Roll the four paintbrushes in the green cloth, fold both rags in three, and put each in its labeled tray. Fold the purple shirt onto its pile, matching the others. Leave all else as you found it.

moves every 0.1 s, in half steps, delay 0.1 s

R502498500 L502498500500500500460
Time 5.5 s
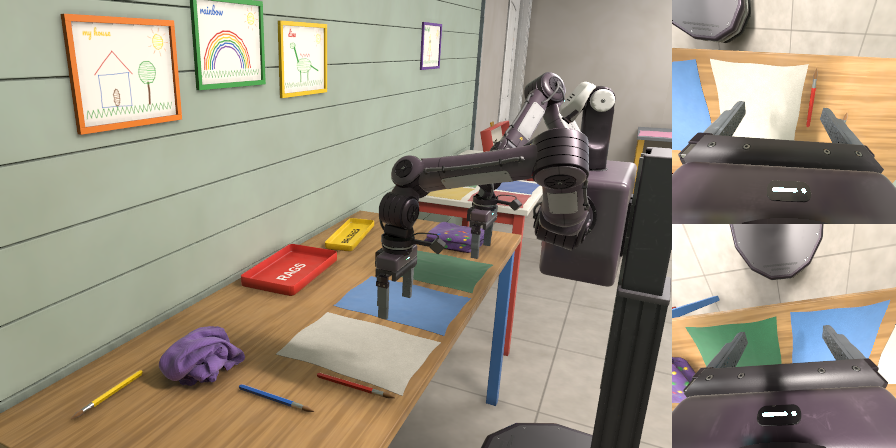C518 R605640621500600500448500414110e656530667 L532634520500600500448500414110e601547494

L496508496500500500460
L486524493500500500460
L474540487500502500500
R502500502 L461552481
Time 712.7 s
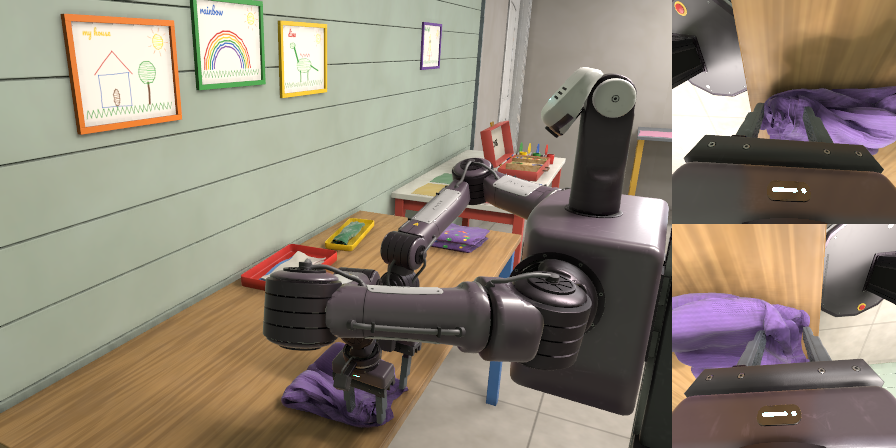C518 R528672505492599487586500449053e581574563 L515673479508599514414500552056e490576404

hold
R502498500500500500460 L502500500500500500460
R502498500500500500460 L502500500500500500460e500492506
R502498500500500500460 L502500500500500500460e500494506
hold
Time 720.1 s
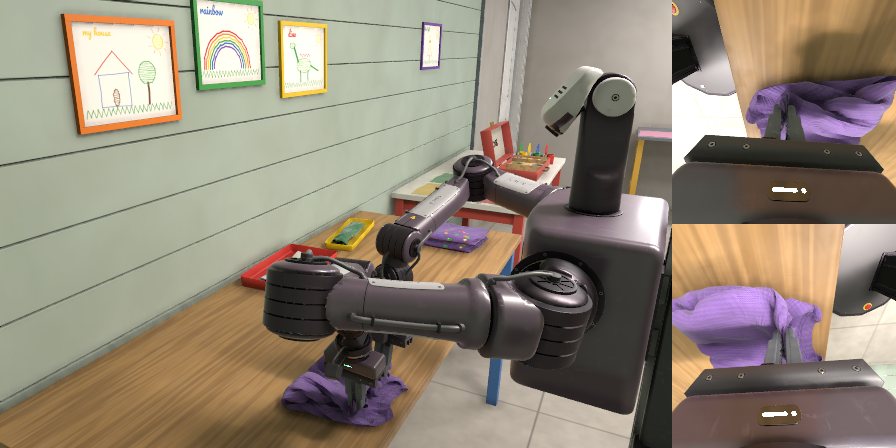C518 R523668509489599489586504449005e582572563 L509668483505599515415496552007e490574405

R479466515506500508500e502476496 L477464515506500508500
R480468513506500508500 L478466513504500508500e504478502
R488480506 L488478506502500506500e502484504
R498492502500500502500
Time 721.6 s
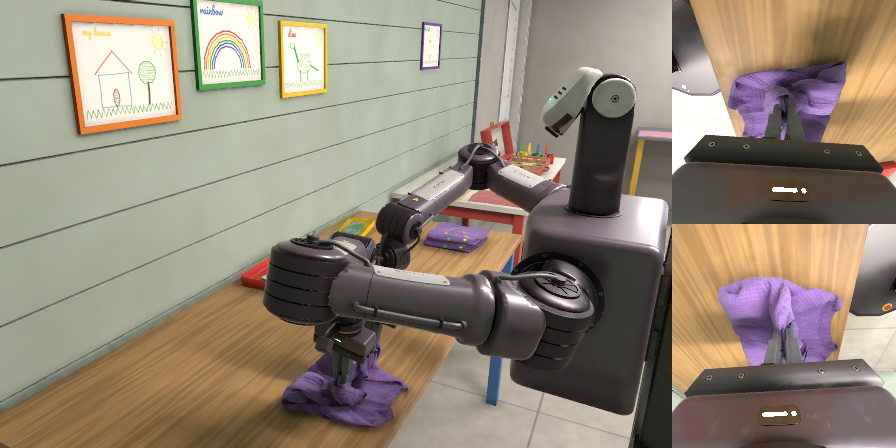C518 R516656513478598496584516449005e584564562 L502656487494598521416484551007e491567403

R477458519511500514500 L473456519509500516500
R473460519511500514500 L469458519507498514500
R471462519508500512500 L467462521506500512500e506480506
R471466519506500510500 L469468521506500512500
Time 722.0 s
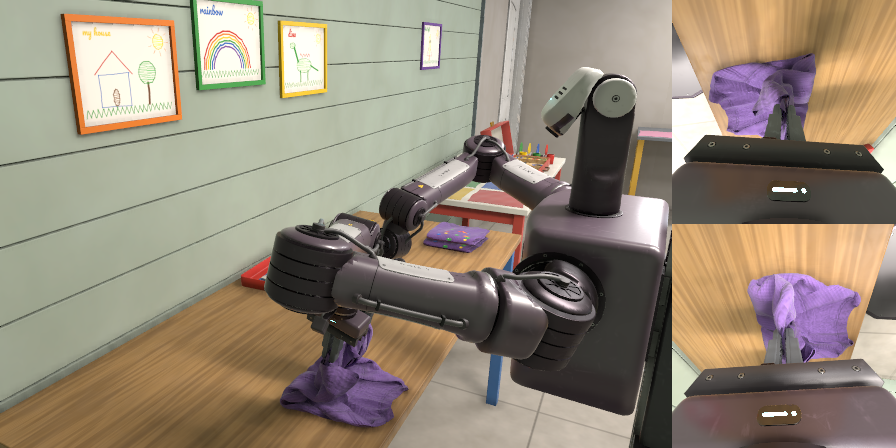C518 R510647517469595503582529451005e585560562 L495646491483595527418472549007e492563403

R473472517506500510500e500486494 L471474519506500510500
R479480515504500508500 L477480515504500508500
R484486511502500506500 L482484511504500506500
R492490504502500504500 L492490506
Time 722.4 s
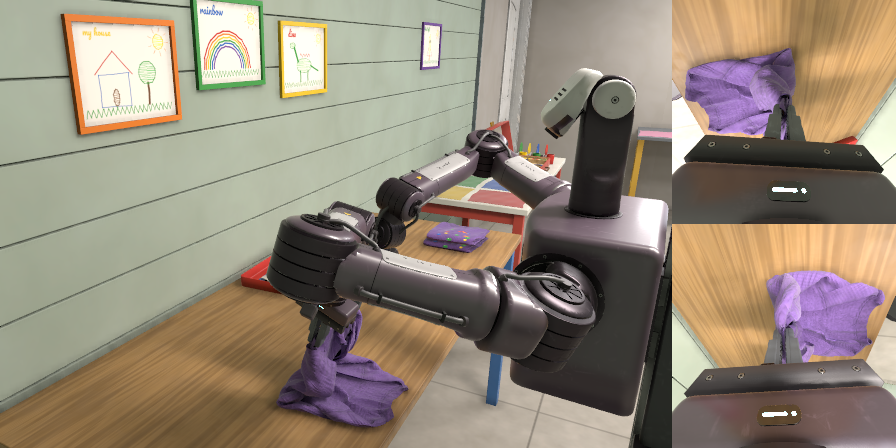C518 R504641521463593506580536452005e586557561 L489641495477592530420464548007e493560404

R498494500
hold
hold
hold
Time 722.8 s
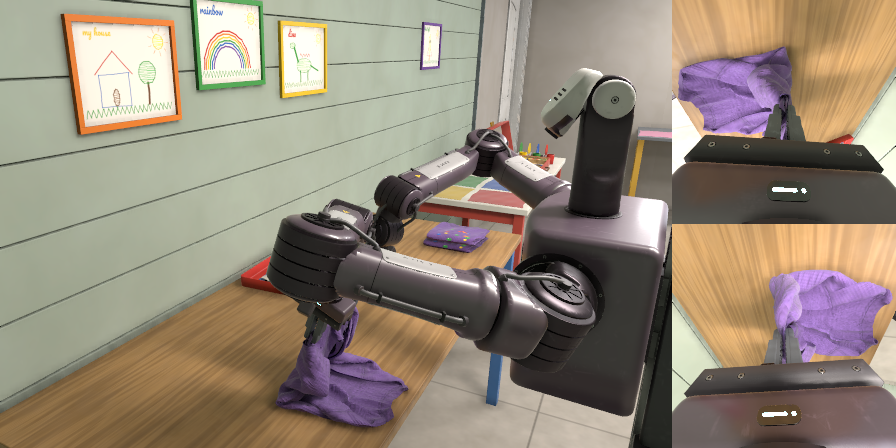C518 R503640522461592507580537452005e586557561 L487640496476592531421463548007e493560404

hold
B504500500
B513500500
B523500500
R496504504 B532500500
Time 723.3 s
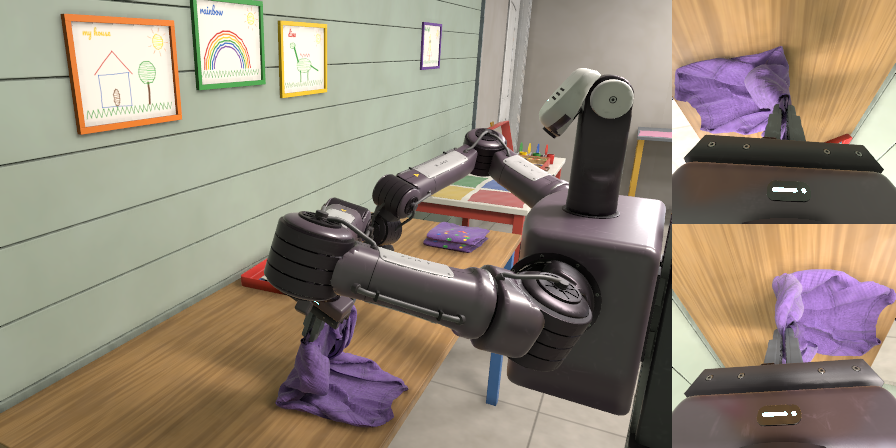C518 R500639523461592507579538453005e584557562 L485639498475592532421462548007e491560405

B538500500
L500500500 B542500500
B542500500
B539500499
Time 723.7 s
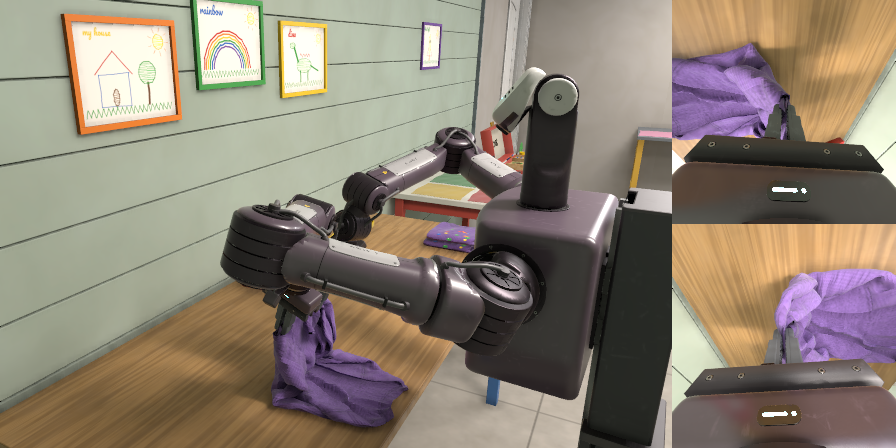C518 R485640533461592507580537452005e570557571 L469640507476592531421463548007e477560413

B534500499
B526500500
B517500500
hold
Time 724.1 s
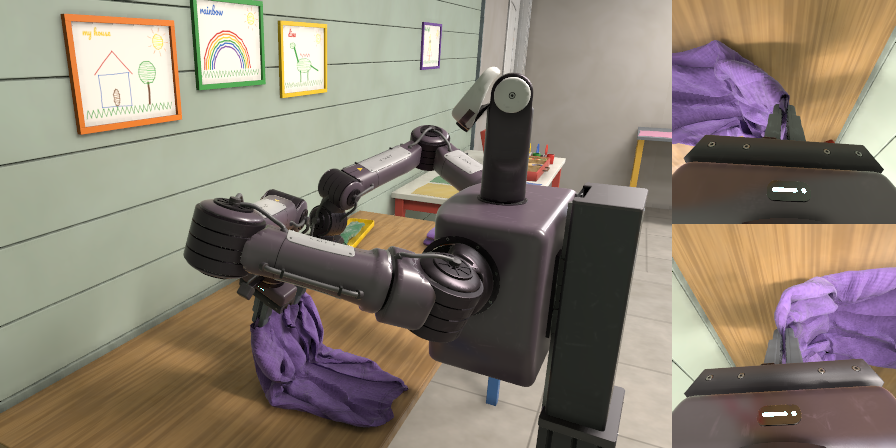C518 R473640540462592507580537452005e558557578 L458640515476592531421463548007e465560421

hold
hold
hold
hold
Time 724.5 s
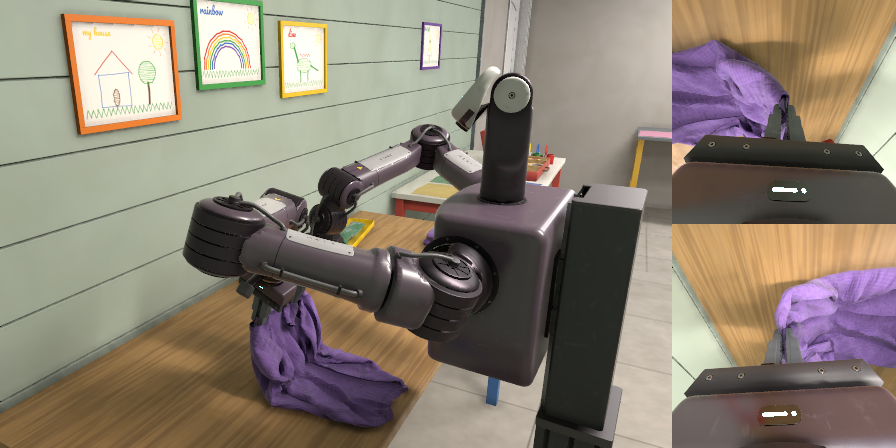C518 R474639540461592507579538452005e556557579 L458639514475592531421462548007e463560422

hold
hold
hold
hold
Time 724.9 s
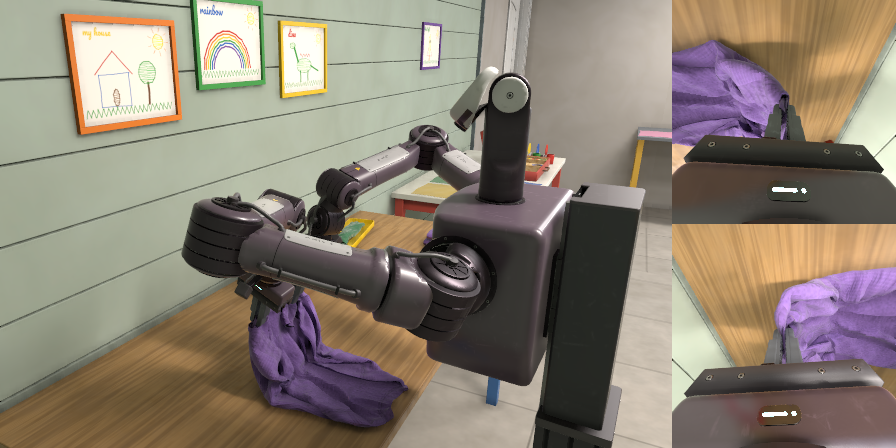C518 R473640540461592507580537452005e556557579 L457640515476592531421463548007e463560422

hold
hold
R492506506500500498500 L492506506498500498500
R484512511 L484512513
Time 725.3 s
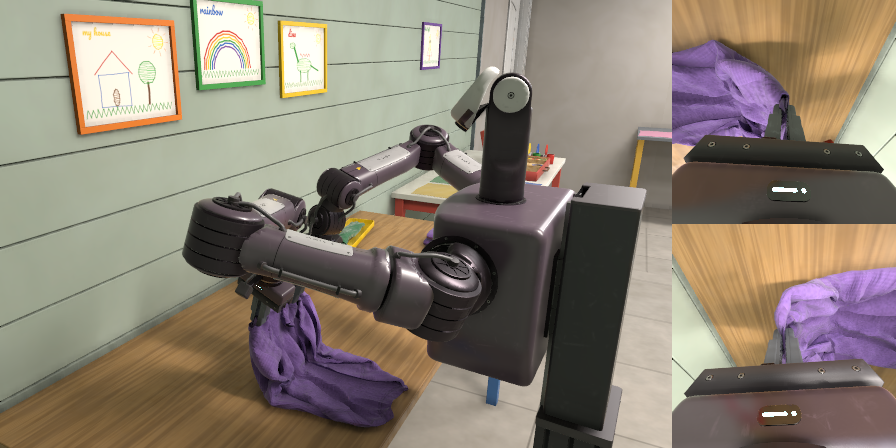C518 R473640541461592507580537452005e556557579 L457640515476592531421463548007e463560422

R477518517498500496500 L475518517498500498500
R473522521498500496500 L471522519496500496500
R471524523498502496500 L469524521496500494500
R471524523498502496500 L467524521496498496500
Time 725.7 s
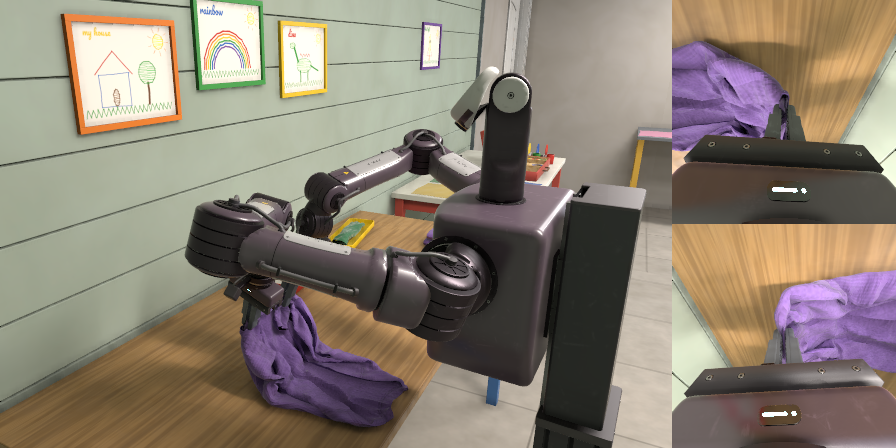C518 R467645545465593506581533452005e553559578 L451645519479594528420467549007e463562427

R471524521498500494500 L469524521496498496500
R471524521498500494500 L471524521498500496500
R473528519498500496500 L471526519498500496500
R475530519498500496500 L471530519496500496500
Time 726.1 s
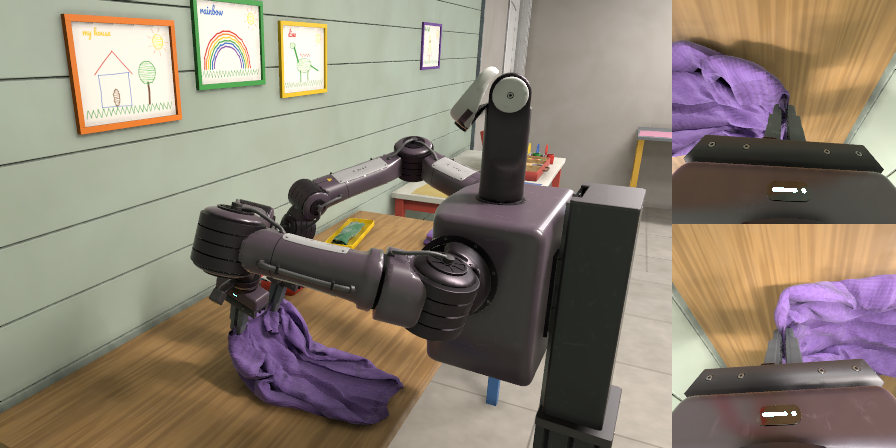C518 R460651550469595504582529451005e548563575 L444651524482595526418471550007e462565434

R477532517498500494500 L475534517496500494500
R479534515496500494500 L477534515498500494500
R480536513496500494500e471522477 L478536513498500494500e507518540
R482536511496500494500e469520473 L480538513496500494500
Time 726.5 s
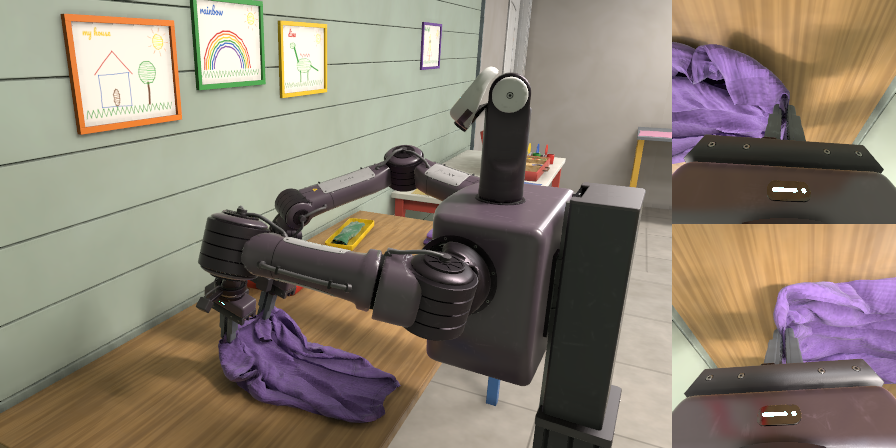C518 R454659553474597501583523450005e542568572 L438659528487597523417477550007e463570441

R480536511498500496500 L480536513496500496500
R482538513498500496500 L480536513498500496500
R482534513498500496500 L480534513498500496500
R484530511 L480530511
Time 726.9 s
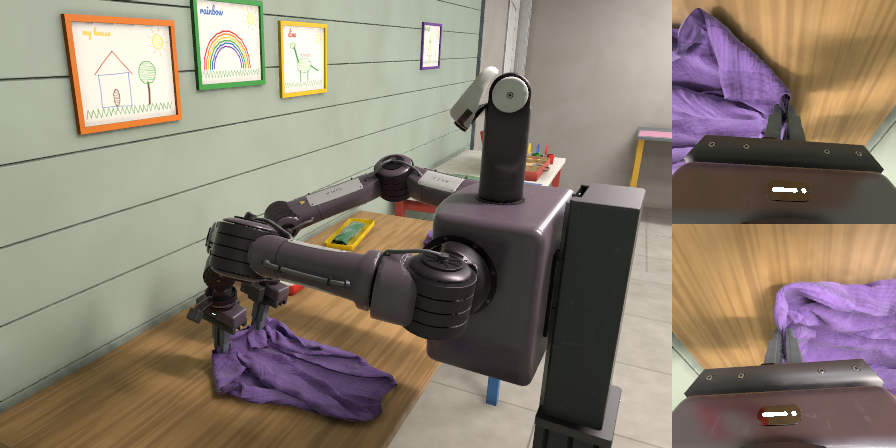C518 R450667556478598499584518450005e536573567 L433667531491598520416482551007e465574449

R486522507 L484522509
R492516506 L490516506
R498508502 L496506502
hold
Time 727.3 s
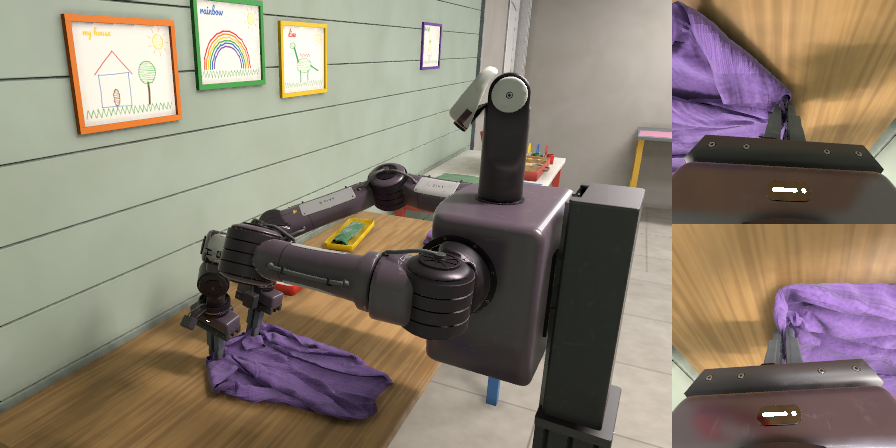C518 R447672558479598499584518449005e533577563 L429672533492598519416483551007e467579455

hold
hold
hold
R502498500500500500515 L502500498500500500515
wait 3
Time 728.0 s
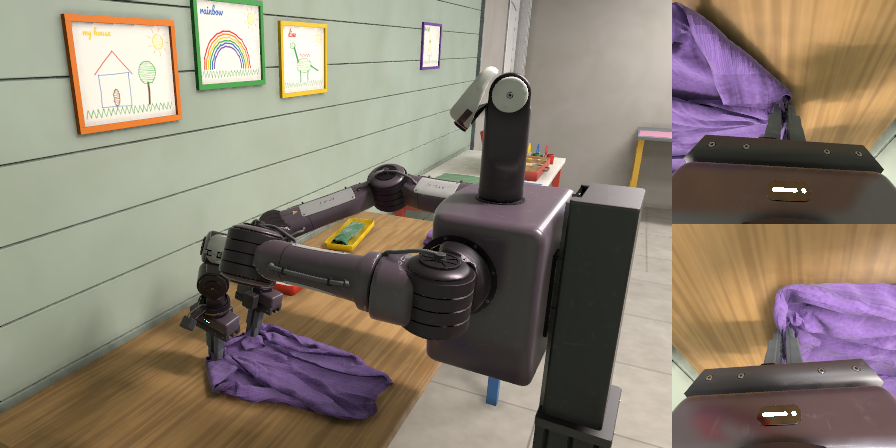C518 R446672558479598499584518450005e532578562 L429672533492598519416483551007e467579456

hold
hold
hold
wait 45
R502484502 L500482498
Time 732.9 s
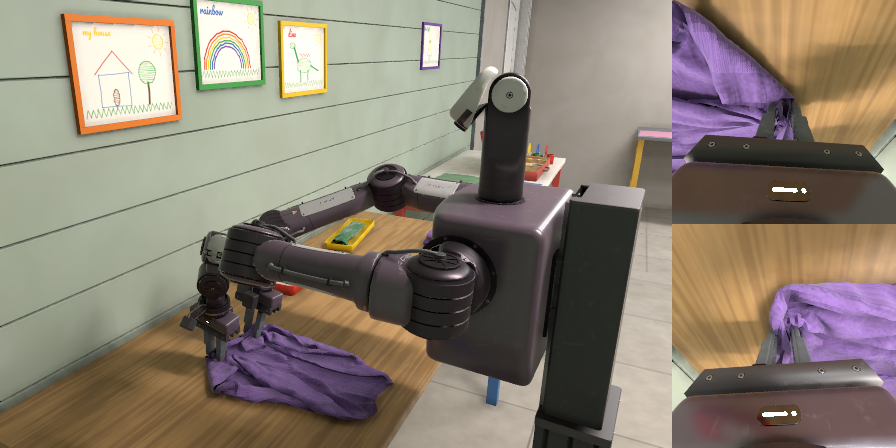C518 R446672558479598499584518450020e532578562 L429672533491598519416483551022e467579455

R500466504 L498464498500502502500
R508454504502492502500 L502450492500510504500
R518450499506482504500 L509444484500518506500
R522448499508480504500 L515448477500522508500
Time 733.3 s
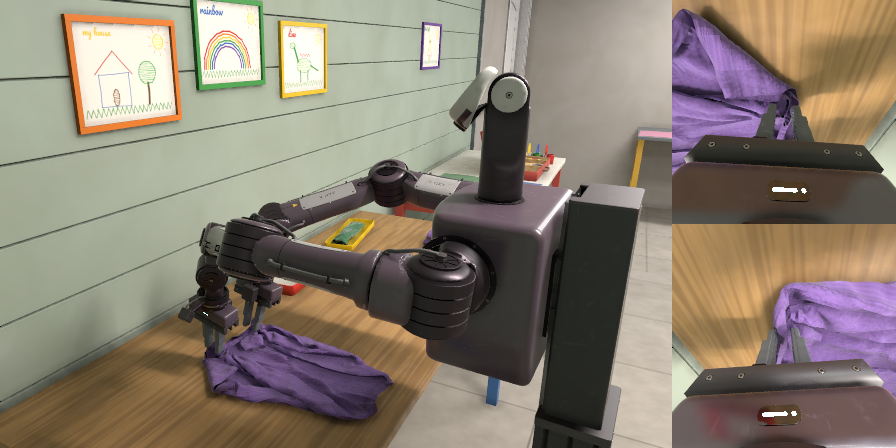C518 R447666559478598499586519452020e534574564 L429666532491598520418481554022e467575454

R524454497506480502500 L519456475498524508500
R526466497504478498500 L523470473496524504500
R528478497504478496500 L527482471494522500500
R528486497504478494500 L529488471494522498500
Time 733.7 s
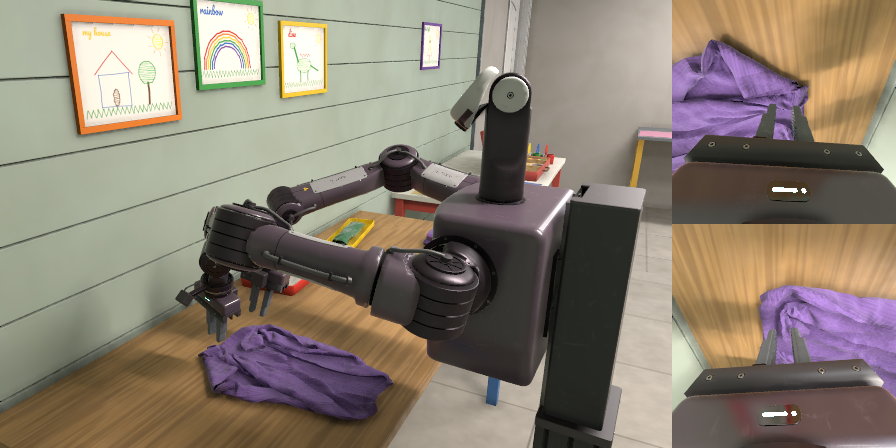C518 R451657558477597500592522467020e539567568 L432656527489597520430478568022e465568445

R528488495502478494500 L531488471494524500500e502478488
R528488493502478494500e504482498 L531488471494524500500e502478488
R530486495502480494500 L533488471494524500500
R530488495502480494500 L533488471494524500500
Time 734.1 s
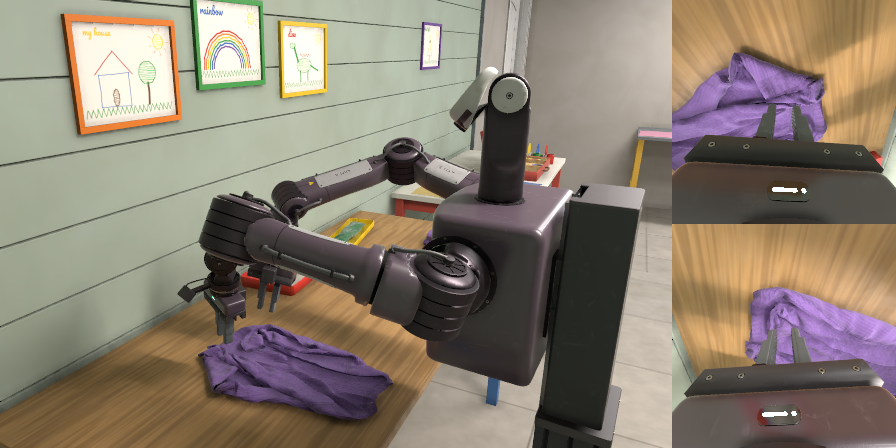C518 R457654558481598498597518484020e541562570 L438654521493598517443481580022e464563440

R530488495502478494500 L529488471494524500500
R528488495504478494500 L529488473492524500500
R528488495504478494500 L531488471492522500500
R530490495502478494500 L533488471494522498500
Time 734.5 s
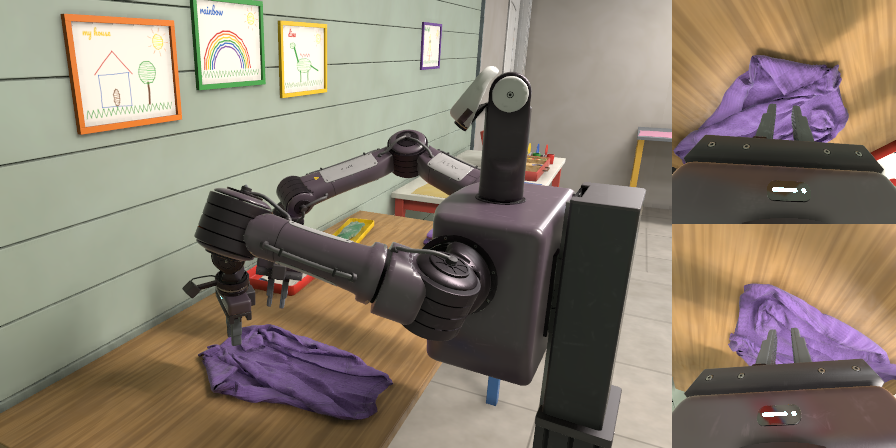C518 R463652557486599498599514500020e544559570 L445652515495599514459485590022e464559436

R530488495502478494500 L531490471494524498500
R530492493502478494500 L531492473494524500500
R530494491500478494500 L535494475494524498500
R530496491500478496500 L537496475496524498500
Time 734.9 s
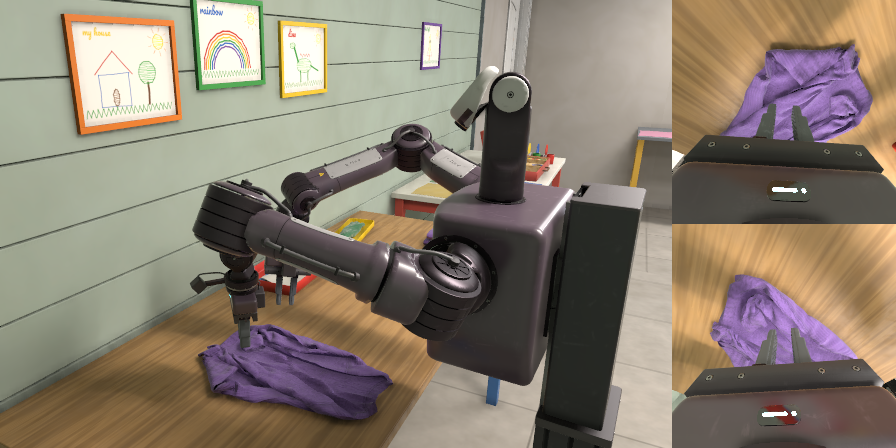C518 R469650556491600497598510517020e546555571 L452650509498599510476490596022e465556432

R530498491500480496500 L537498475496522498500
R528500491500482496500 L535498479496522496500e504490498
R526500493500482496500 L533498481496520496500
R522498493500484496500e500492494 L527500485496516498500
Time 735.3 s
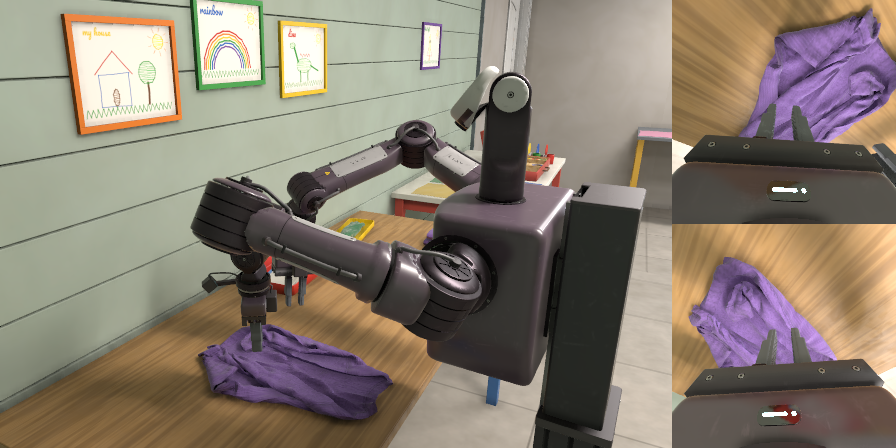C518 R475649554494600496594506532020e548554572 L459649504501600507493493600022e465554429

R516498493500490496500e498492492 L520500489498510498500
R508498496500494498500 L510498494498506500500
R504500498
L502498498500500500500
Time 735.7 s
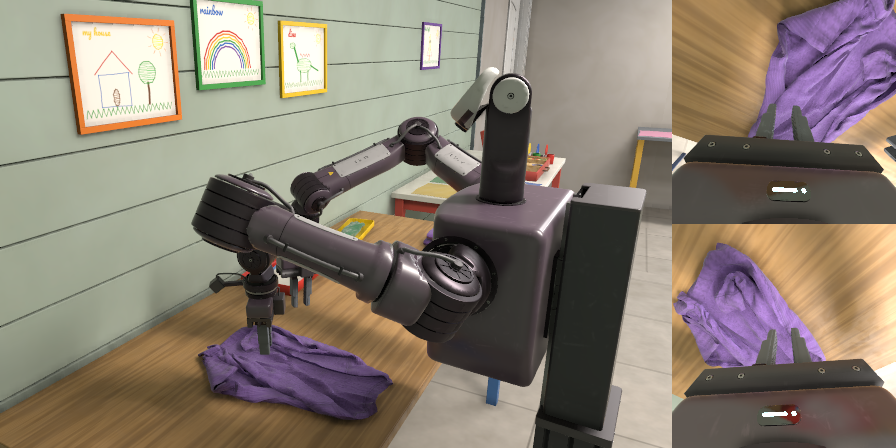C518 R478649553497600496591504540020e549552572 L463649502502600505502495600022e466553429

hold
hold
B506500500
B517500500
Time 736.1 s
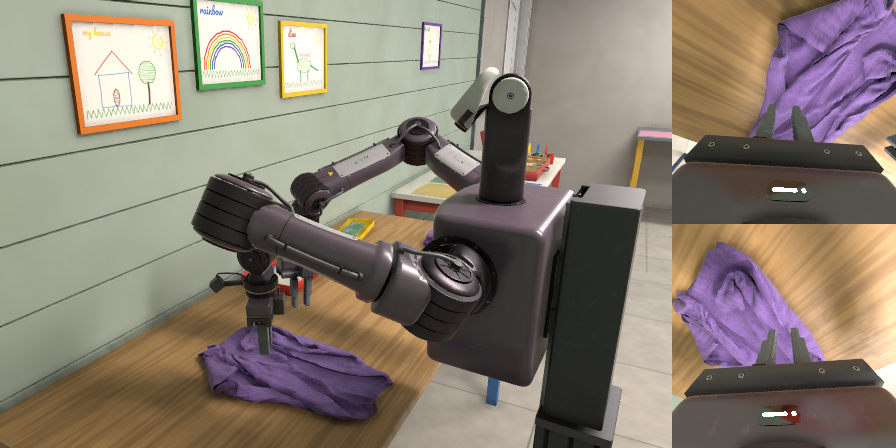C518 R478650553497600496591504541020e549552572 L463649502503600504502495600022e466553429

R498500502 B527500500
B534500500
L498502502 B537500500
B534500500
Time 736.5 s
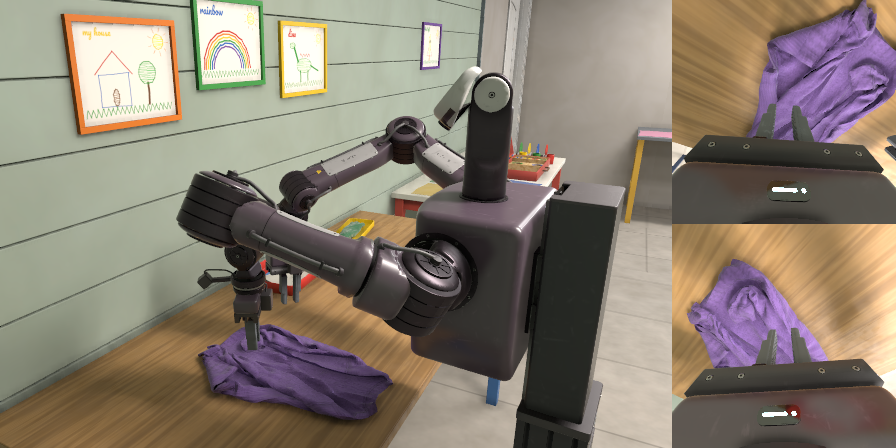C518 R469650558497600496591504541020e540552577 L454650507503600504502495600022e457554435

B527500500
B517500500
hold
hold
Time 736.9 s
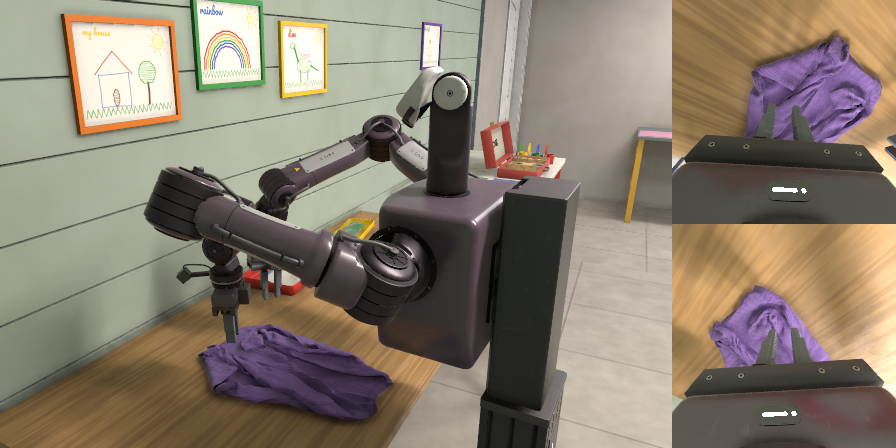C518 R458650565498600495591504541020e530552584 L444650514503600504502496600022e446553440

L504498498
hold
hold
hold
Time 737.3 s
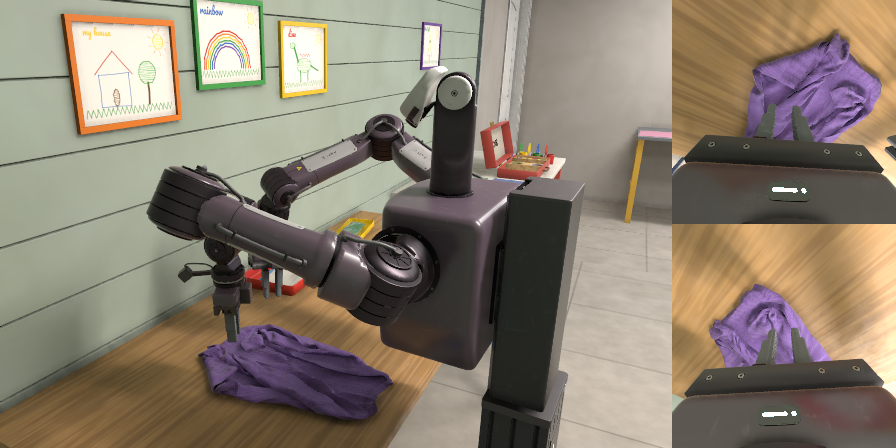C518 R459649564497600496591504541020e530552583 L445649513502600505502495600022e447553440

hold
hold
hold
hold
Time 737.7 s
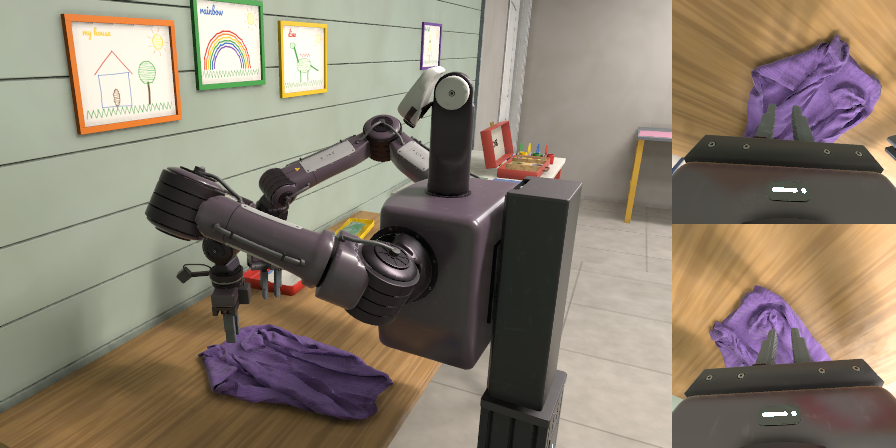C518 R459650565497600496591504541020e530552583 L444650514503600504502495600022e446553441

R498502502500494500520 L512502496500504500538
R496506504500488502500 L522504491500510500500
R494508504500484502500 L530506487500516502500
R492510506500482502500 L537506485500518502500
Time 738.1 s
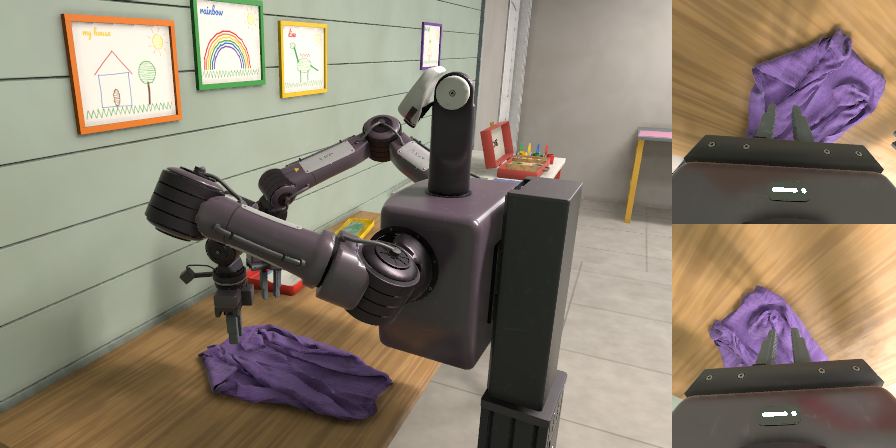C518 R458650565497600495589505545020e529552583 L446650513503600504505496600022e446553440

R490510506498480502500 L539508485500518500500
R488510506498480504500 L539508485500520500500
R488510508500480504500e490522502 L539510485500520502500
R492510508500480502500e488522500 L539508485500518502500
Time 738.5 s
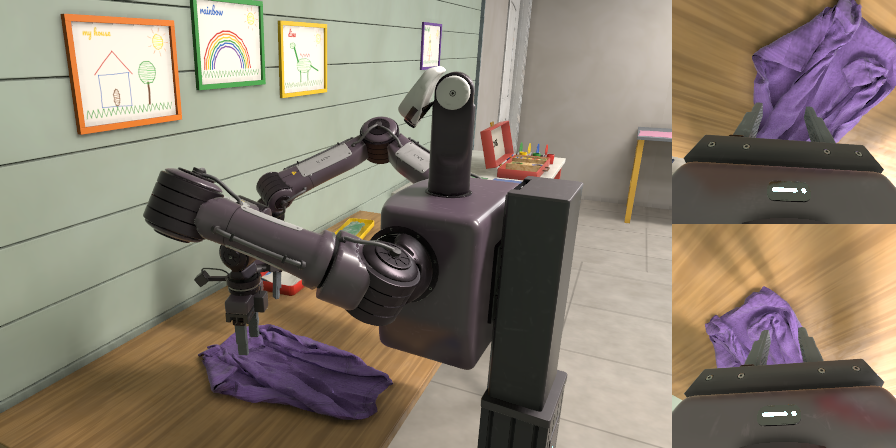C518 R455653567496600494582507557040e528553582 L454652510503600504520496598060e446553438

R492510506500480502500 L539508485500518500500
R490510506500480502500 L539508485500520500500
R490510506500480502500e488518498 L539510483500520500500
R490510506500480504500e490524502 L539508485500518502500
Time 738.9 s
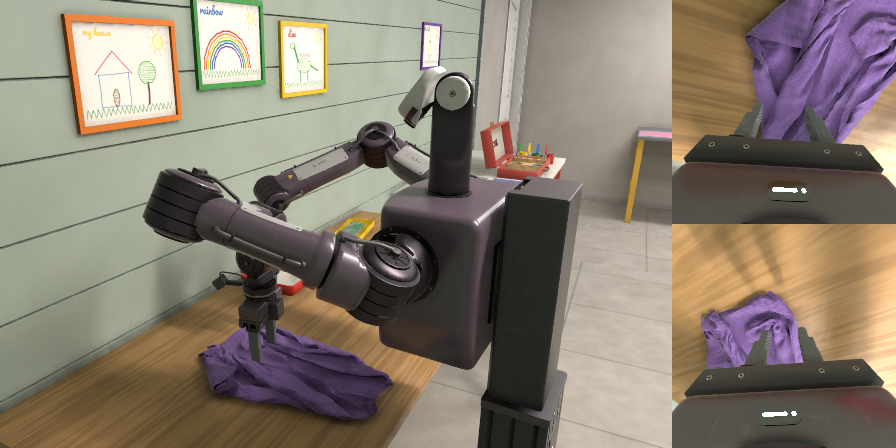C518 R453655568496600493572508569040e526556582 L463654507502600504534496594060e446554438

R490510508498480504500 L540510487500518502500
R492512508498478502500 L538514487500518500500e503498514
R490516506500480502500 L534524487498516500500e499504518
R490524502500482502500e486526497 L528532489498512502500e497514524
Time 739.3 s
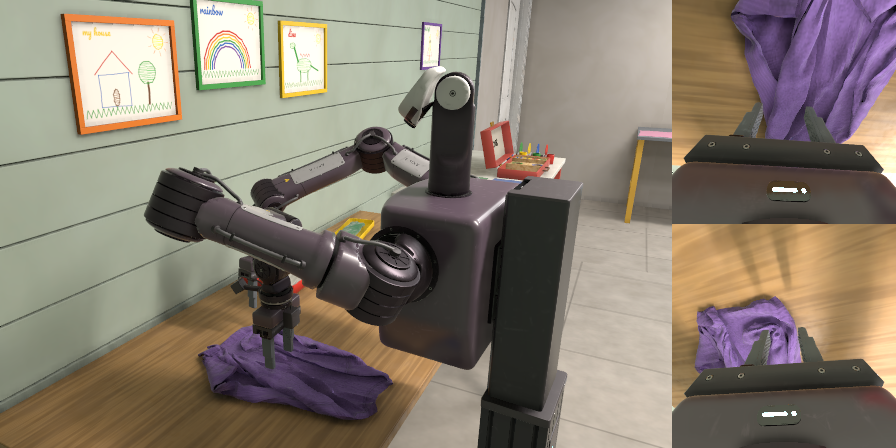C518 R450658570495600492559510580040e524559582 L471657504502600503547496588060e446553439

R494538502500488502500e484544501 L522542493498506502500
R494548502e484542499 L518548495
R496552500 L514548495498500502500
R498546498 L512542496498500502500
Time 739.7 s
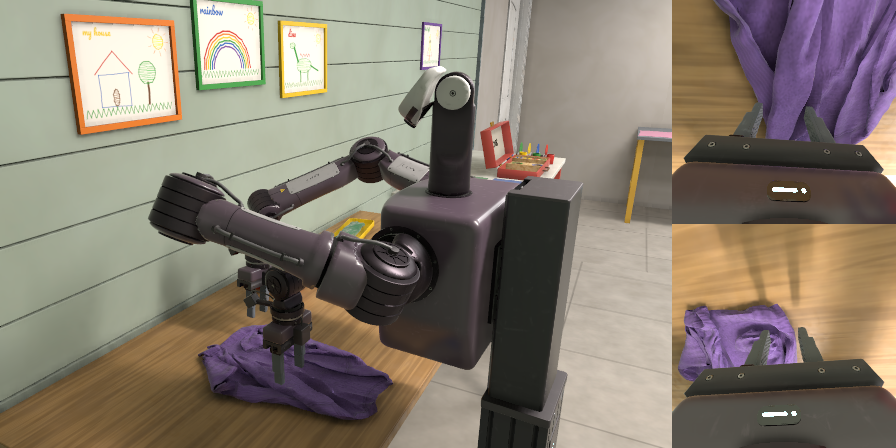C518 R448666571495599491552510585040e522566582 L476666502501600502552498585060e445557445

R500536500 L510534498
R500526498 L508524498498500500500
R500514498 L504512498
hold
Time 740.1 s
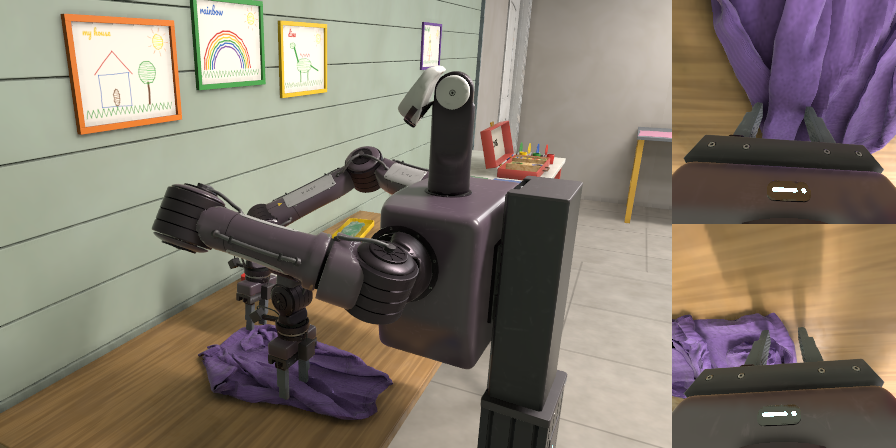C518 R447675571495599491552510585040e520571581 L477674502500600500552500585060e445562450

hold
hold
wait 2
R502500500
R502504498
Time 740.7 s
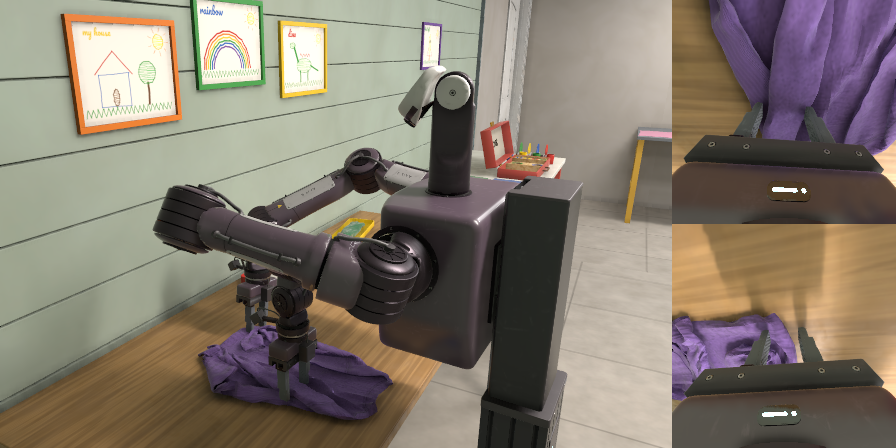C518 R447676571494599491552510585040e519572581 L478674502500600500552500585060e445563451

R502506498
R502504498
R502506498
hold
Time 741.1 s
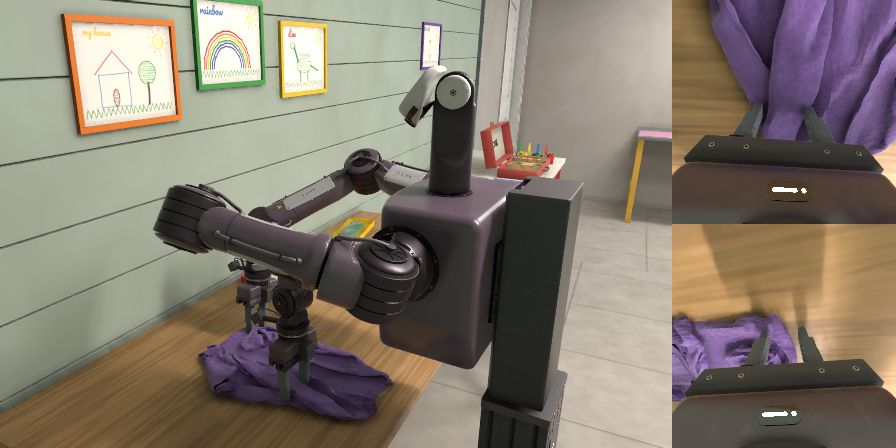C518 R447676571494599491552510585040e519572581 L478674501500600500552500585060e445563451

hold
R502506498498498500497
R502504498498498500496
hold
hold
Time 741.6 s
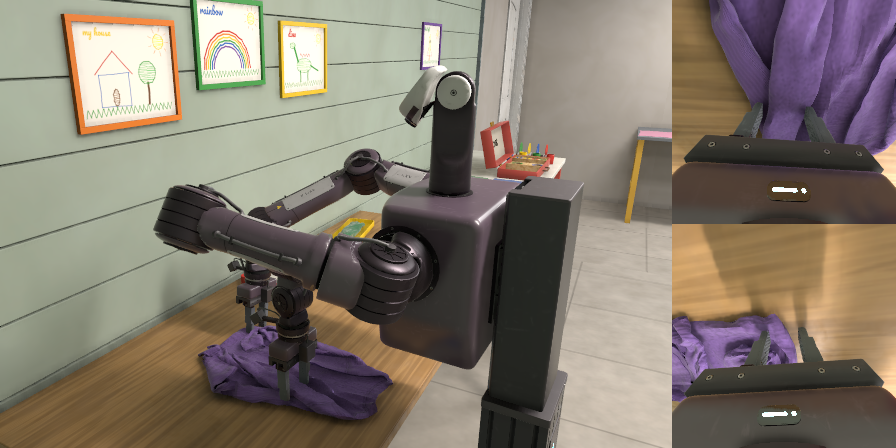C518 R447676571495600491551510585040e519572581 L478674501500600500552500585060e445563451

R502504498500500502497
hold
R502504496498500500497
hold
